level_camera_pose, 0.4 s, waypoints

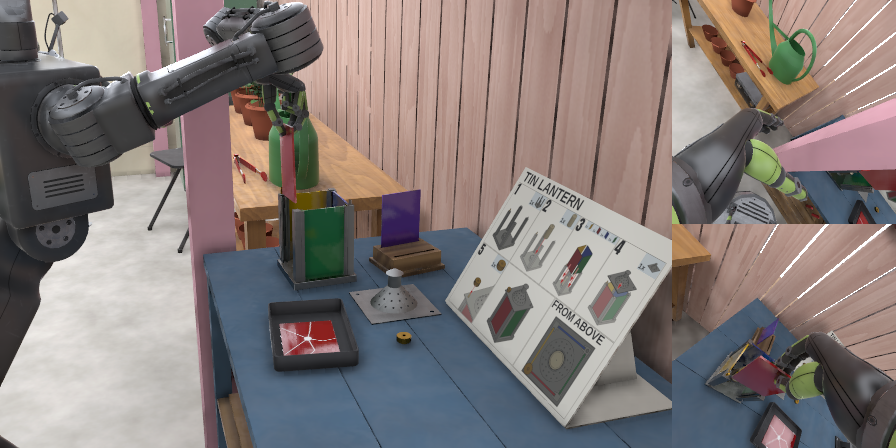R -97 310 1401, 7 99 -11, 94 -3 35, 0, tips 16 39 124, 24 53 125, 6 53 125, -10 43 56, -22 42 51. L -507 296 1646, 78 46 -42, -26 -37 -89, 96, tips 15 12 123, 21 -106 124, 4 -106 125, -13 -107 122, -28 -104 102. Base. Camera 1427, 0 34 94, 100 0 0
R476578600507599489594497535000t500500500i500500500m500500500r500500500l500500500 L373574662578546458474463411096t500500500i500500500m500500500r500500500l500500500 B500500500

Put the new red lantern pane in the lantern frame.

R475579601507599489594497535000t501514495i498493497m499492496 L373574661578546458474464411096
